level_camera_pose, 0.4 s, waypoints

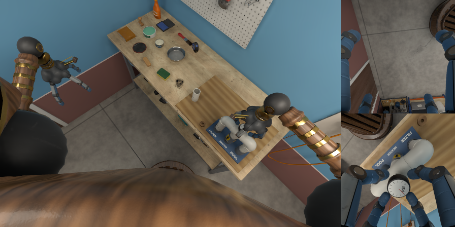R 382 808 259, 1 100 0, 75 0 66, 60, tips 0 -39 179, 40 0 179, 0 40 179, -40 0 179. L -563 785 500, 0 100 0, 98 0 -20, 195, tips 0 110 179, 110 0 179, 0 -110 179, -110 0 179. Base. Camera 1092, 0 92 39, 100 0 0
R595702315501600500575500566060t500500500i500500500m500500500r500500500 L359696375500600500598500480195t500500500i500500500m500500500r500500500 B500500500

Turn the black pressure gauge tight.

R595702315500600500515500599059m501500500
